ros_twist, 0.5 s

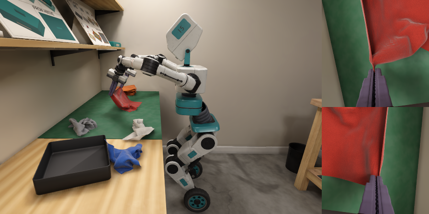R 601 -137 142, 43 15 -89, 90 0 44, 2. L 601 137 141, 43 -15 -89, -90 0 -43, 2. Base. Camera 172 1336 443, 6 -95 -31, -100 -7 2

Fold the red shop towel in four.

right_twist: {linear: {x: 0.030, y: 0.000, z: -0.022}, angular: {x: -0.01, y: -0.04, z: 0.00}}
right_gripper: {position: 0.000}
left_twist: {linear: {x: 0.031, y: -0.001, z: -0.022}, angular: {x: 0.00, y: -0.05, z: 0.00}}
left_gripper: {position: 0.000}
cmd_vel: {linear: {x: 0.000, y: 0.000}, angular: {z: 0.000}}
